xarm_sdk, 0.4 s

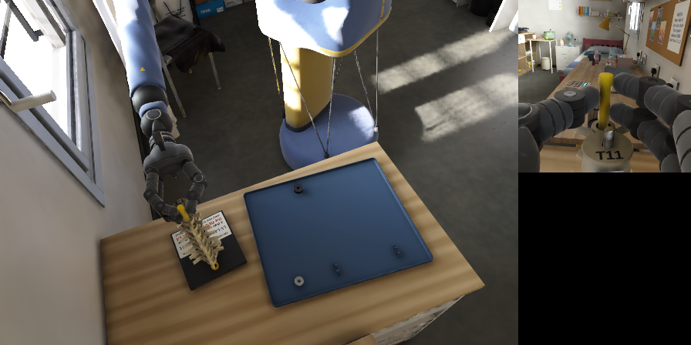R 333 -1041 330, 90 -44 1, -44 -90 -1, 10, tips 0 -16 177, 15 17 178, -15 16 178. Base. Camera 742 -1154 935, -46 37 -81, 74 67 -11
arm.set_servo_cartesian([332.8, -1040.7, 329.7, -52.4, -89.4, -153.9])
arm.set_gripper_position(54)
arm.move_thumb(0.0, -15.8, 176.6)
arm.move_index(15.2, 17.1, 178.2)
arm.move_middle(-15.2, 15.6, 178.0)
base.move(0.0, 0.0, 0.0)

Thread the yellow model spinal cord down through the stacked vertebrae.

arm.set_servo_cartesian([332.8, -1040.7, 329.8, -51.7, -89.3, -154.6])
arm.set_gripper_position(97)
arm.move_thumb(0.0, -20.8, 176.6)
arm.move_index(15.2, 19.1, 178.2)
arm.move_middle(-15.2, 18.8, 178.1)
